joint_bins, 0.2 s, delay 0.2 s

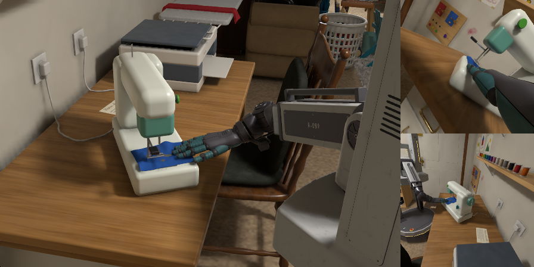R joints 13 68 27 62 -70 -105, 559 56 23, 14 31 -94, 37 86 34, 27, tips 56 103 75, 27 141 91, 4 150 97, -17 142 92, -40 121 81. Torso joints 616. Camera -368 718 738, 73 -50 -47, -55 -83 3

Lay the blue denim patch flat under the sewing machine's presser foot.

128 128 128 128 128 128 34 128 128 128 128 128 128 128 128 128 128 128 128 128 128 128 128
